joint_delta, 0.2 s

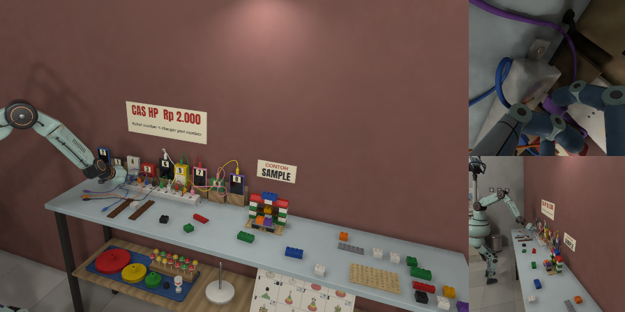R joints 48 53 88 125 33 -148, 535 -494 40, 77 -28 -57, 57 -10 82, 25, tips 0 27 100, 16 5 131, -14 9 131. Torso joints 282. Base. Camera -873 -1182 829, 91 12 -39, 14 -99 4

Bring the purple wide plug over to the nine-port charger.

R498495488440469554488t500467527i503506502m495501502 B500500500
